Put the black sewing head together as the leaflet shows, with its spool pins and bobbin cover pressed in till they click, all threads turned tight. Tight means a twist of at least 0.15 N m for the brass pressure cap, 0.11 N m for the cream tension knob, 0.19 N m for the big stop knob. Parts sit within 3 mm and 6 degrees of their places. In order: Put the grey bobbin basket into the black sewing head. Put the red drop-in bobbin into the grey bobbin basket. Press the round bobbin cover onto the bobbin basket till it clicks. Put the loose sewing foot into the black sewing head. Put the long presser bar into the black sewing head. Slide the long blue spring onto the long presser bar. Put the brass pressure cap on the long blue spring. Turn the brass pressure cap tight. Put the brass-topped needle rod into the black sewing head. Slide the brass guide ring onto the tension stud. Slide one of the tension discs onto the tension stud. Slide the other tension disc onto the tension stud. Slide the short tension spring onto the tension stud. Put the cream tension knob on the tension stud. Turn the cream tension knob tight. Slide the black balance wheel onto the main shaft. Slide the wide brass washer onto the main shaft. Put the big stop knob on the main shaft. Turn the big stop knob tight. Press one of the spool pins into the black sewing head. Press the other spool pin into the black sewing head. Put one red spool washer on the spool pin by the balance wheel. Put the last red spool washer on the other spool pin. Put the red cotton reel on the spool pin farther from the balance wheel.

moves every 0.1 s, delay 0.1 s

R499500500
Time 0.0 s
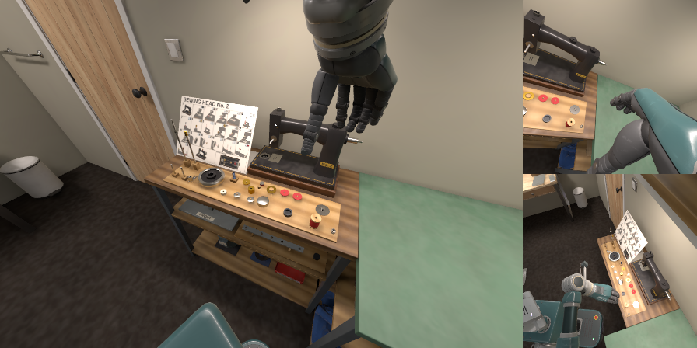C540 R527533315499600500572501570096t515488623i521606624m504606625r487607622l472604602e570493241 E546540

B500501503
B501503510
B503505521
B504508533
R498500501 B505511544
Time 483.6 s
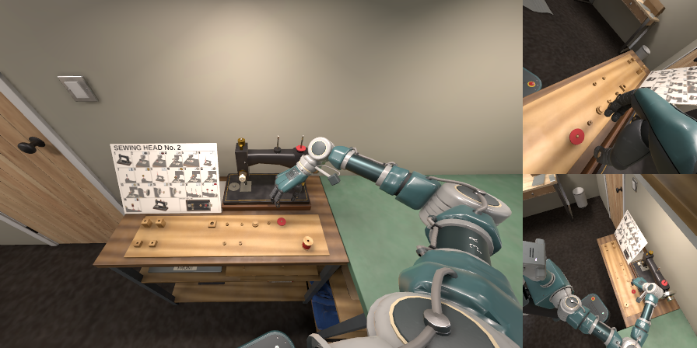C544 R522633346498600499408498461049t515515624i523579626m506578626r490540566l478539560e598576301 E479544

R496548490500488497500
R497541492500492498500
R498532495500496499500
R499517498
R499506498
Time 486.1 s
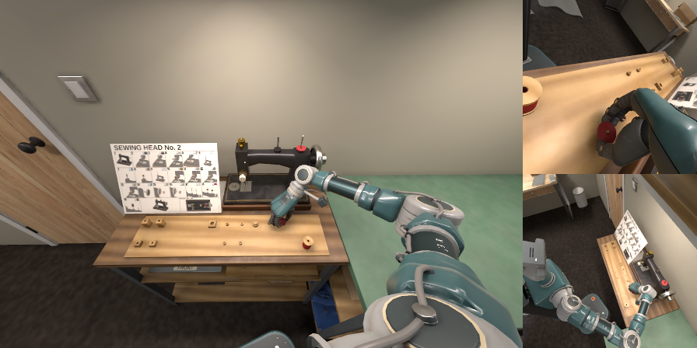C544 R521656344502600500414501449028t516524624i524565626m507567626r490540562l479540556e592586302 E479544

R500490500
R500489500r500501498l500501498e502494501
R498483499500501500500e504490501
R496473499500503500500
R493461501500508501500i500496499r500501498l500501499
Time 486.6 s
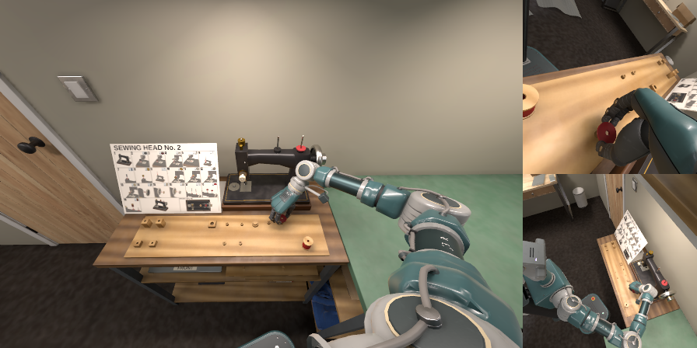C544 R521648344502600500413502451028t515523625i524565626m507567626r490541559l478541553e594582303 E479544

R489452502500512501500
R485446505500516501500
R483444507501518501500
R485444510501519501500
R488444514501519501500
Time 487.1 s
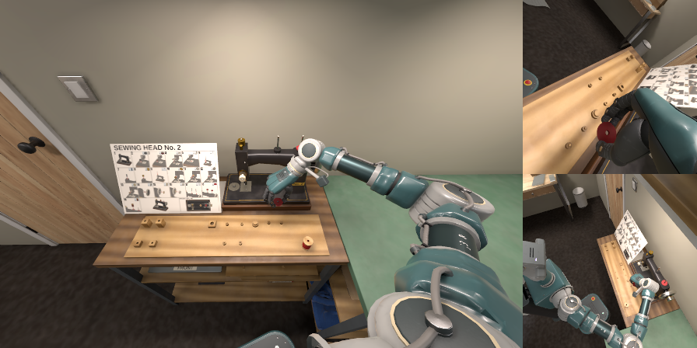C544 R514622348500600501403501476028t515523625i524564626m507567626r490542557l478542552e597574303 E479544

R491445519500519501500e497484508
R493446524500519501500
R496448528499519500500
R499450531499519500500
R502453535499518500500
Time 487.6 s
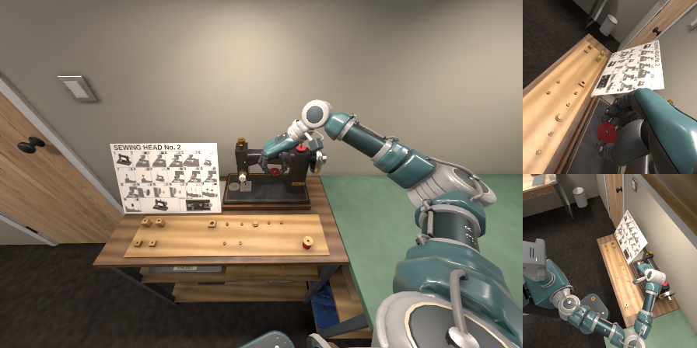C544 R511595362500600500400500510028t515523625i524564626m507567626r490542557l478542552e593567309 E479544

R505456538500518500500
R507460540499517499500
R507465540499516499500
R506481533500513499500
R504499523500509499500
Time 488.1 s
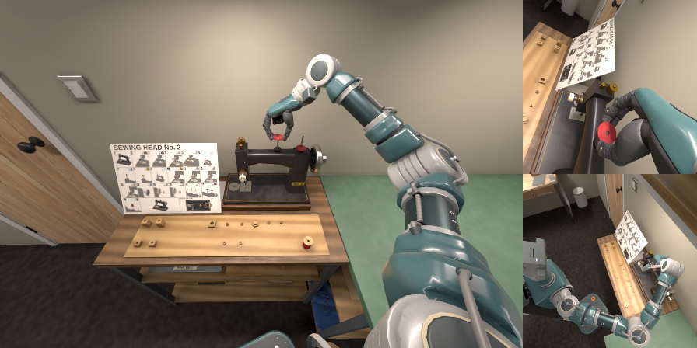C544 R515577382501600498407501538028t515523625i524564626m507567626r490542557l478542552e583561317 E479544

R503506511500505499500
hold
Rt501508499i499496499r500501500
hold
R499500498
